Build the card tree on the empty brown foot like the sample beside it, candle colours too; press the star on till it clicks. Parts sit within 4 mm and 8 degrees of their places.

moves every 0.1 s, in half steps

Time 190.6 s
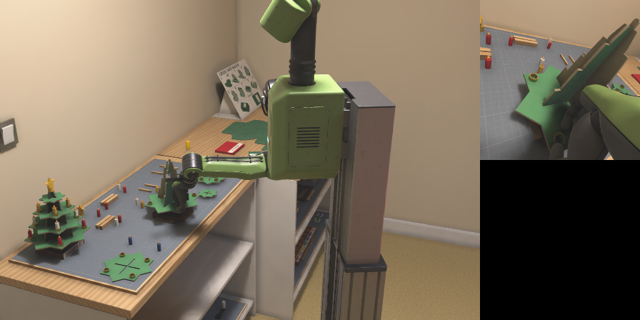C523 R446724663494599492466506594013t518527607i517567608m506543571r490540563e532678654

R500494500r500500503
R500484500503500501500
R501470490
R504462475498498501500i500499500
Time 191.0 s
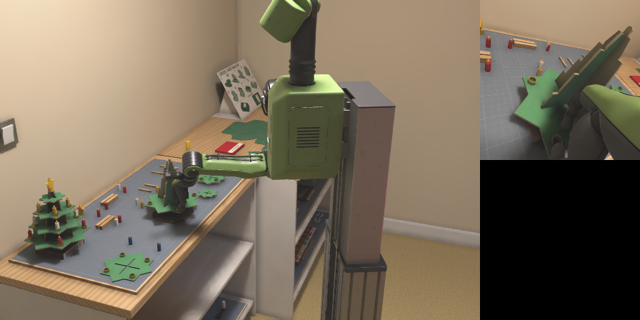C523 R446721662494600492466505594013t517527606i517567608m506543574r490540566e532677655

R488456459496496505500
R461456446493490511500
R436452440489486518500
R426450438490484519500
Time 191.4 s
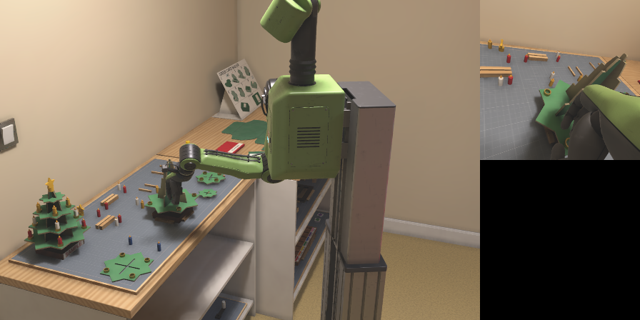C523 R439711652488598487460507591013t517527606i517566608m506543574r490540566e527680651

R419452454495480516500
R411464477502474512500
R413488512513472502500
R427514550520474491500
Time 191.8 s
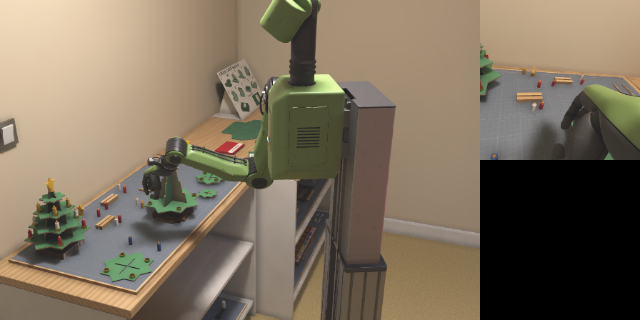C523 R422704647482597486444502583013t517527606i517566608m506543574r490540566e514681645

R446532579525476484500
R461538593526478481500
R471536599526480481500
R479534601523482480500
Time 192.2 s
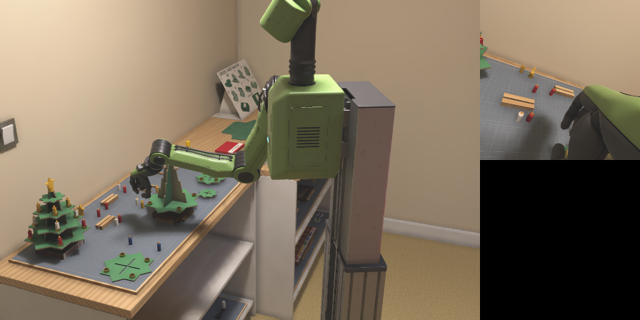C523 R413711665497600501431497573013t517527606i517566608m506543574r490540566e505676648

R487530595521484481500
R492524580518486483500
R498514561514490488500
R502508540508494493500
